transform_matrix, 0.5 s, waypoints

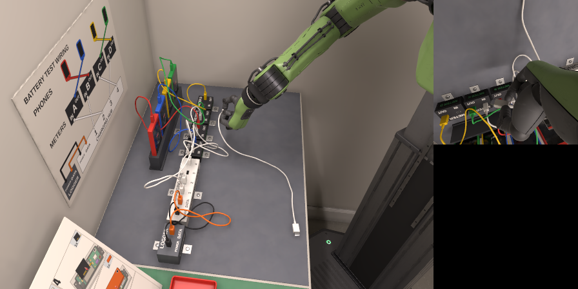R 298 -463 114, 26 -89 -37, 28 44 -85, 2, tips 18 34 106, 19 58 108, 6 45 64, -10 43 57. Base. Camera 704 236 824, -33 -60 -73, -87 49 0
matrix: -0.923 0.282 0.262 0.298 -0.120 0.436 -0.892 -0.463 -0.366 -0.855 -0.368 0.114; gripper: 0.002; thumb: 0.018 0.034 0.106; index: 0.019 0.058 0.108; middle: 0.006 0.045 0.064; ring: -0.010 0.043 0.057
base: 0.000 0.000 0.000

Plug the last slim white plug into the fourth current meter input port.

matrix: -0.771 0.474 0.425 0.323 -0.031 0.639 -0.768 -0.457 -0.636 -0.606 -0.478 0.102; gripper: 0.000; thumb: 0.018 0.038 0.105; index: 0.019 0.053 0.106; middle: 0.006 0.045 0.063; ring: -0.010 0.043 0.056
base: 0.000 0.000 0.001
